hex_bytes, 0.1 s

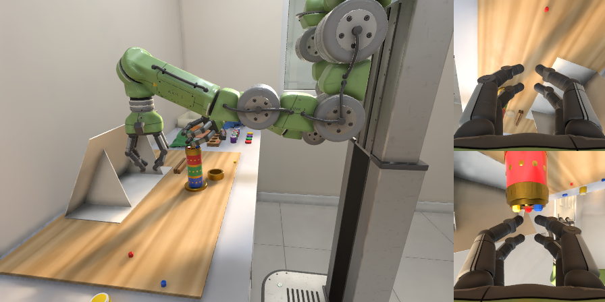R -140 252 833, -75 38 -54, 58 -1 -82, 17, tips 19 -17 147, 18 16 146, -18 16 146, -18 -17 146. L -218 261 622, 0 100 0, -99 0 -14, 18, tips 18 17 147, 18 -17 146, -18 -17 146, -18 17 146. Base. Camera 1260, -1 34 94, 100 2 0

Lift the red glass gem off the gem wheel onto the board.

8207FF80E800800800DCA800800800800800800800800800800800800800800800800800800DC6800800800800800800800800800800800800800800800
